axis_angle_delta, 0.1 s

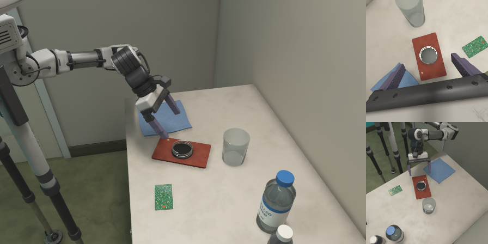R 395 -483 125, 17 -51 -84, -95 -31 -1, 110. Camera -132 -886 678, 64 43 -64, 56 -83 0

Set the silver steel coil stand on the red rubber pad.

position: -0.4 1.4 2.5; rotation: 1.00 -0.05 0.08 0.2
